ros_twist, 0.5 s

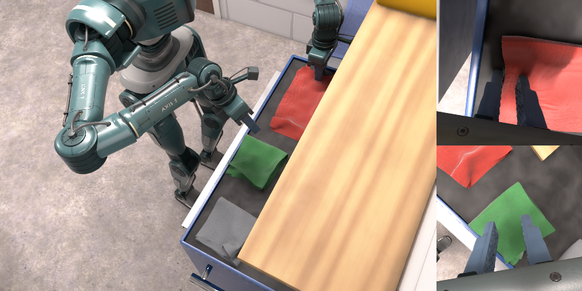R 433 -186 527, 43 14 -89, 81 -50 31, 29. L 494 132 402, 4 -8 -100, 0 -100 8, 17. Base. Camera 736 -674 1417, -34 39 -86, 86 49 -12

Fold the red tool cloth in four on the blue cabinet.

right_twist: {linear: {x: 0.000, y: 0.000, z: 0.000}, angular: {x: 0.00, y: 0.00, z: 0.00}}
right_gripper: {position: 0.029}
left_twist: {linear: {x: 0.001, y: -0.008, z: -0.001}, angular: {x: -0.01, y: -0.01, z: 0.00}}
left_gripper: {position: 0.003}
cmd_vel: {linear: {x: 0.000, y: 0.000}, angular: {z: 0.000}}
